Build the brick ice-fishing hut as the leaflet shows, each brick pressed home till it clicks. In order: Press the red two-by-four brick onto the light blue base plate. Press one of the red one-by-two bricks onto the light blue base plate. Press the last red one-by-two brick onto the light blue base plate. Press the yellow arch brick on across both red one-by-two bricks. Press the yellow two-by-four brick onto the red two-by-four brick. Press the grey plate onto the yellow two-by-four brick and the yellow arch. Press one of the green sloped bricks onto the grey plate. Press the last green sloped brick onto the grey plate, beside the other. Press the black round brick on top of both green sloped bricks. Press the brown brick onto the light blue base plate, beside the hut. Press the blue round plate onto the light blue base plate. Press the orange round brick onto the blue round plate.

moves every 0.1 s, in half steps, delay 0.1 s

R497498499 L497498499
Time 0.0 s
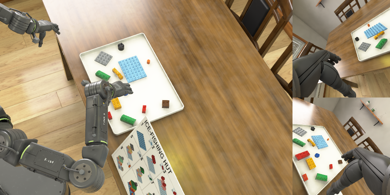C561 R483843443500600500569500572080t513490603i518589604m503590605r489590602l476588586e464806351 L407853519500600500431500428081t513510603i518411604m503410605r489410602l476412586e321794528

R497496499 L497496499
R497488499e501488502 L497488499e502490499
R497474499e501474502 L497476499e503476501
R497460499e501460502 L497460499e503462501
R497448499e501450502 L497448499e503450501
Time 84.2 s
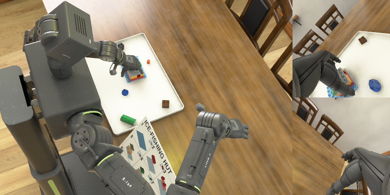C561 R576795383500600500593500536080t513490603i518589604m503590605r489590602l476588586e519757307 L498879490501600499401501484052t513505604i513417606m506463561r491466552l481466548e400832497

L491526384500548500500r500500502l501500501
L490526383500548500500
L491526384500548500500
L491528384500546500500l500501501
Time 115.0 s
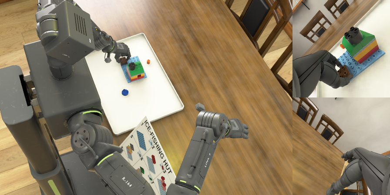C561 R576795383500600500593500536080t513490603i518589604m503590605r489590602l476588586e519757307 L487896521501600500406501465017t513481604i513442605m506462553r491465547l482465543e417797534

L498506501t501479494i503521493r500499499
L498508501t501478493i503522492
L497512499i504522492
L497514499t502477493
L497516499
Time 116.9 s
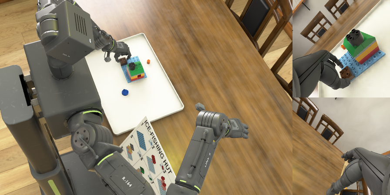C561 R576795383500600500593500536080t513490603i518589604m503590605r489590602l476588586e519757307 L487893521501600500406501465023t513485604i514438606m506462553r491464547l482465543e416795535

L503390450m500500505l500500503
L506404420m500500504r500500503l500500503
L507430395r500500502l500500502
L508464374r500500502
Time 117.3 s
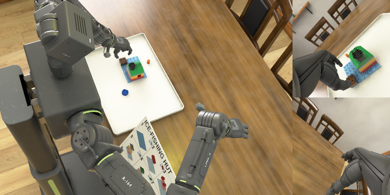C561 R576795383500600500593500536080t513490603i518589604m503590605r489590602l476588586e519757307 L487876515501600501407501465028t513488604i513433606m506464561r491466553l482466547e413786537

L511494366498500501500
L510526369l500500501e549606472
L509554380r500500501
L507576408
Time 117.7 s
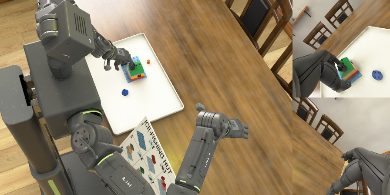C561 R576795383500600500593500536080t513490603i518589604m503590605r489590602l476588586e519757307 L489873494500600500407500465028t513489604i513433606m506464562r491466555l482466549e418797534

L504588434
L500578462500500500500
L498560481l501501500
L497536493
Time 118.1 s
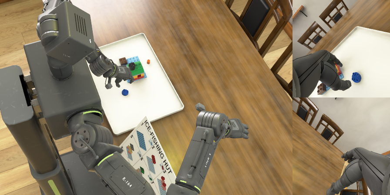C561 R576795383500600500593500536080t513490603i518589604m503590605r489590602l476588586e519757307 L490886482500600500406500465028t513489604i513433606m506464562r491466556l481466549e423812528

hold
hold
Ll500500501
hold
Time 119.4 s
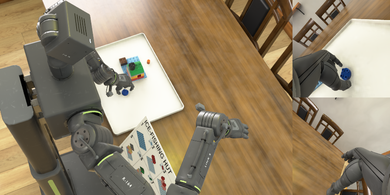C561 R576795383500600500593500536080t513490603i518589604m503590605r489590602l476588586e519757307 L490899481500600500407500464028t513489604i513433606m506464562r491466556l482467550e424818523

hold
hold
Lt500497500i500503500
Lt500495500i500505500
hold
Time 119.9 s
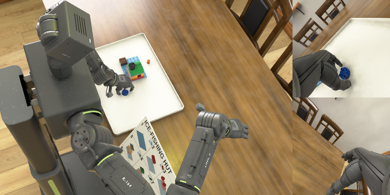C561 R576795383500600500593500536080t513490603i518589604m503590605r489590602l476588586e519757307 L490900481500600500407500465027t513487604i513433606m506464562r491466556l482467550e425819523

Lt500496500i500505500
Lt499496500i500506500
Li500506500
Lt500496500i501507500
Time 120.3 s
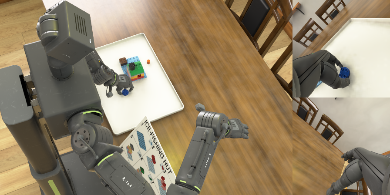C561 R576795383500600500593500536080t513490603i518589604m503590605r489590602l476588586e519757307 L490900481500600500407500465019t513482604i512438606m506464562r491466556l482467550e425819523

Lt500496500i500507499
Lt501499500i501505499
Lt501494499i501509498m500500499r500500499l500500499
Lt501489497i502512497m500500497r500500497l501500498
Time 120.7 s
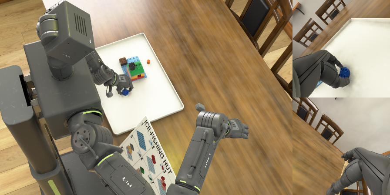C561 R576795383500600500593500536080t513490603i518589604m503590605r489590602l476588586e519757307 L490900481500600500407500465017t512482605i512440606m506464562r491466556l482467550e425819523

Lt501488497i502513497
Lt501487497m500500497l501500498
Lm500500497r500500498l501500498
Lr500500498
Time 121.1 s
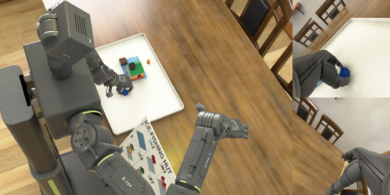C561 R576795383500600500593500536080t513490603i518589604m503590605r489590602l476588586e519757307 L490900481500600500407500464016t513481604i513441605m506464558r492466553l483467548e425819523

Lm500500497r500500498l500500498
hold
Li501513497m500500497r500500498l500500498
hold
L500494500
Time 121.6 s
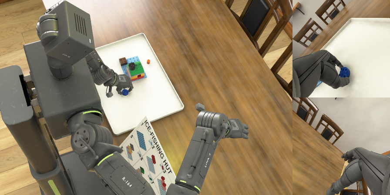C561 R576795383500600500593500536080t513490603i518589604m503590605r489590602l476588586e519757307 L490900481500600500407500465016t513481604i512441605m506464554r492466550l482467545e425819523

L498480501m500499499r500499498l500499499
L500452504
L501420511
L505396524500506500500
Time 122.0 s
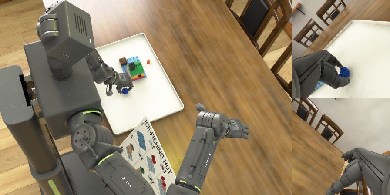C561 R576795383500600500593500536080t513490603i518589604m503590605r489590602l476588586e519757307 L490896481500600500407500464016t513481604i512441605m506463553r492466548l482466544e424817524

L508384540500516500500m500499500r500499499l500499499
L512392558500528500500
L517410578500540500500
L521434594500546500500
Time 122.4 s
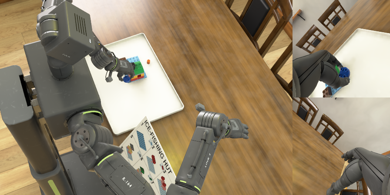C561 R576795383500600500593500536080t513490603i518589604m503590605r489590602l476588586e519757307 L492878488500600500404500474017t513481604i512441605m506462553r492465548l482465543e422806531

L521456605498550501500
L523474613498550501500
L525486617499550498500
L524500610498548496500
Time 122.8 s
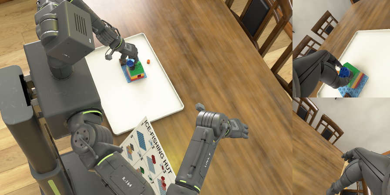C561 R576795383500600500593500536080t513490603i518589604m503590605r489590602l476588586e519757307 L496872505498600500400498502017t513481604i512441605m506462553r492465547l482465543e418789537

L522516596500544496500
L520532584500540496500
L518558571500538496500
L518584560501538497500
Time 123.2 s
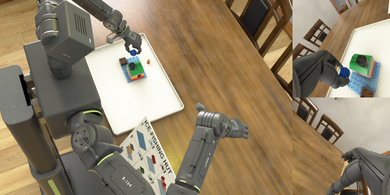C561 R576795383500600500593500536080t513490603i518589604m503590605r489590602l476588586e519757307 L499876520499600499404499526017t513481604i512441605m506462553r492465547l482465543e420785538

L512596543503528496500
L506596526501518497500
L501574511
L499550503
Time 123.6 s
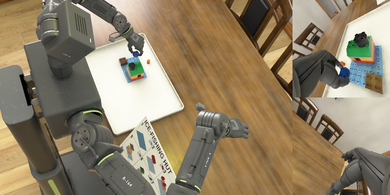C561 R576795383500600500593500536080t513490603i518589604m503590605r489590602l476588586e519757307 L502890527499600500408500540017t513481604i512441605m506462553r492465547l482465543e427794537

L497528499
L497516499
Lt499488497r499499499
L499502498
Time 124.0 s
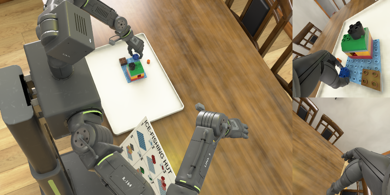C561 R576795383500600500593500536080t513490603i518589604m503590605r489590602l476588586e519757307 L501896528500600500409500541017t513481604i512441605m506462553r492465547l482465543e429799535

L499500498
hold
hold
L498500496501494497500t502488497
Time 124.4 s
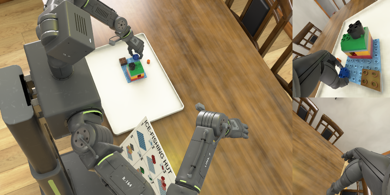C561 R576795383500600500593500536080t513490603i518589604m503590605r489590602l476588586e519757307 L501896527500600500409500541017t511481604i512441605m506462553r491464547l482465543e429800535

L497502495501490497500
L497504495501490497500
L498506496
L498508496
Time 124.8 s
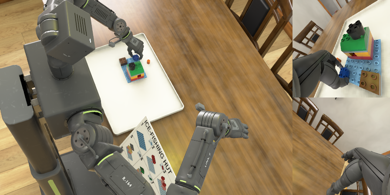C561 R576795383500600500593500536080t513490603i518589604m503590605r489590602l476588586e519757307 L501896527501600500407501537017t512481604i512441605m506462553r491464547l482465543e429800535

L499508498
hold
L497502499
hold
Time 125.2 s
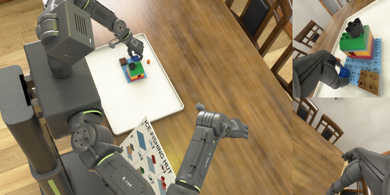C561 R576795383500600500593500536080t513490603i518589604m503590605r489590602l476588586e519757307 L502898527501600500407501536017t512481604i512441605m506462553r491464547l482465543e429801534

hold
Lt502491498i502509498
L499498498t501497500i501503500
Lt500501500i500499500
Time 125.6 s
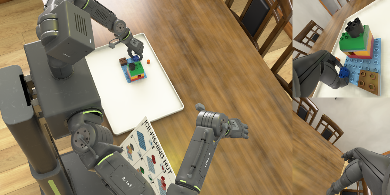C561 R576795383500600500593500536080t513490603i518589604m503590605r489590602l476588586e519757307 L501898527501600500407501536017t512481604i513441605m506462553r491464547l482465543e429801534

L499496498t500501500
L499490498t500502500i499498500
L497484499t500502500i500498500
L497480499t500505500i500495500m500500501r500501501l500500501
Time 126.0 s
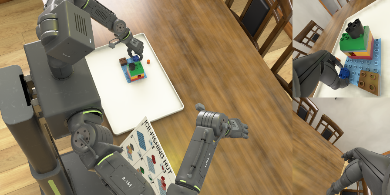C561 R576795383500600500593500536080t513490603i518589604m503590605r489590602l476588586e519757307 L501897527501600500407501536021t511483604i512439606m506462553r491464547l482465543e429800535

L497480499t501503500m500501505l500501503
L488484503m500500505r500502505
L476490509m500500505r500501504l501501504
L466496512m499500505
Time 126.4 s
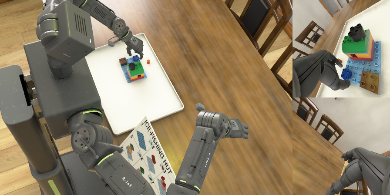C561 R576795383500600500593500536080t513490603i518589604m503590605r489590602l476588586e519757307 L501894527501600500407501536026t512486604i512435605m506462557r491466550l481466546e428798536

L464498513r500500502l500500502
L471504509m500501503
L485508505r500500502l500500501
L494508501
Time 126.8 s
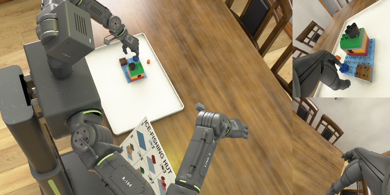C561 R575795383500600500593500536080t513490603i518589604m503590605r489590602l476588586e519757307 L496894529501600500407501536026t512487604i512434605m505463562r491466553l481466548e424797536

L497508499r500500502l501500501
L499508498
L497512499
L497514499r500500501l500501501
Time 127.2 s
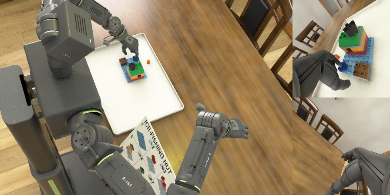C561 R576795383500600500593500536080t513490603i518589604m503590605r489590602l476588586e519757307 L495896529501600500407501536025t512487604i512434605m505464562r491466555l482467549e424798535

L498516501
L498516501i501501500
hold
L496504502
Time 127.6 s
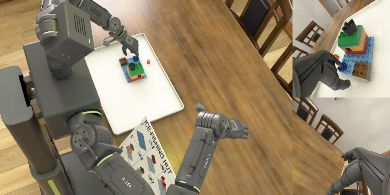C561 R575795383500600500593500536080t513490603i518589604m503590605r489590602l476588586e519757307 L496897529502600500407502536025t512487604i512435605m505464562r491466555l482467550e424800534

L496492500
L496484500
L497478499
L497480499
